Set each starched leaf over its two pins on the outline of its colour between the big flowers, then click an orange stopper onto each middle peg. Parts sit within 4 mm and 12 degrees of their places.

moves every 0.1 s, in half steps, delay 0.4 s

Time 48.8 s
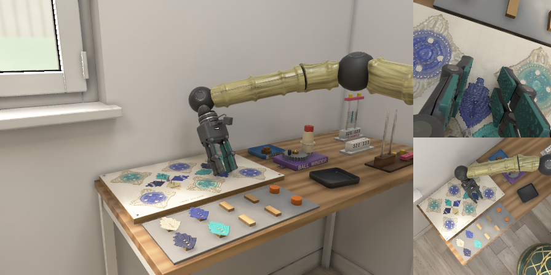C516 R516588475529583452415500447035e616517490

Re505532507
Re509532507
R500492496500504500500
R499480488500512500500e513502506
R498472480500522500500e519494510
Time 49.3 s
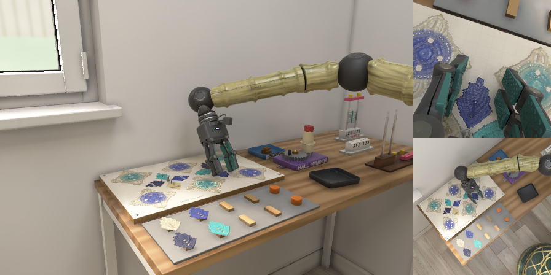C516 R516588475530583452415500447047e616519490

R497476472500530500500e528494513
R496480470498536500500
R496486468498538500500
R494486468498538500500
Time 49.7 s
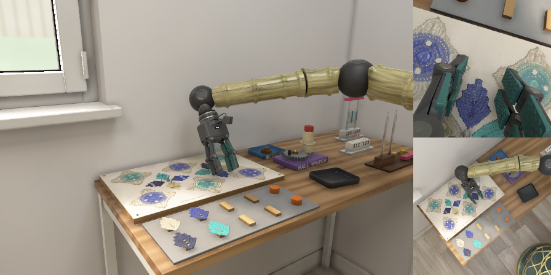C516 R516587474527583451413500451047e618522492

R496490466498538500500
R496492466496538500500
R496492468496538500500
R494492468498538500500
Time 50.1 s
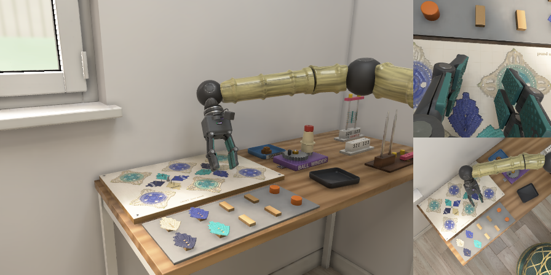C516 R515583468514583445403500475047e626521495

R494494467498538500500
R496494468498538502500
R496496468498538502500
R496496468498538500500
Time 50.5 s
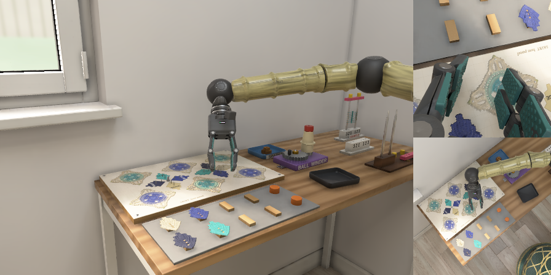C516 R514581462501582442400500499047e634520497

R494496468498538500500
R496496468498540502500
R496496470498538502500
R496496468498538502500
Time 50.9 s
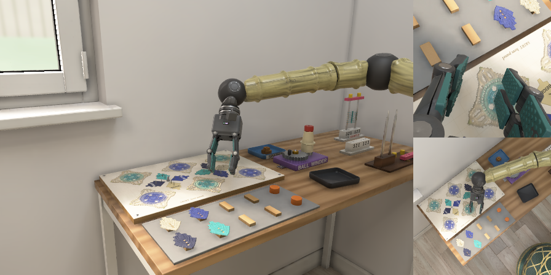C516 R512580454482581444405500531047e641517499

R494498468498538502500
R496498468498538502500
R496498470498538500500
R496498470500538500500
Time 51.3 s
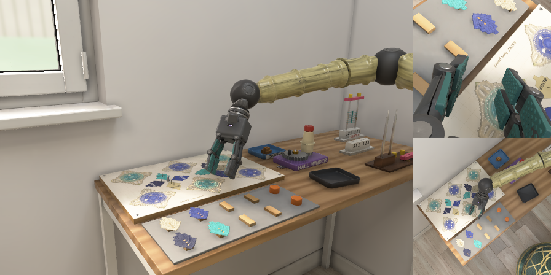C516 R511579448466580451418500557047e647513500

R496498468500538502500e489426477
R496498468498538502500e480420470
R497498472498536500500e473420465
R495500474500536500500e467426464
